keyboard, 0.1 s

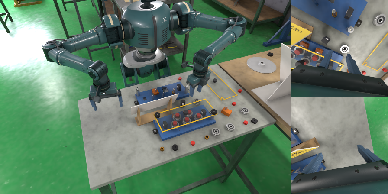R -198 663 589, 2 100 0, -99 2 -16, 110. L 235 698 703, 0 100 1, 83 0 55, 44. Base. Camera 1656, -2 72 69, 100 3 0

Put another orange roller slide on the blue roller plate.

L> d22 f1 s8 q2
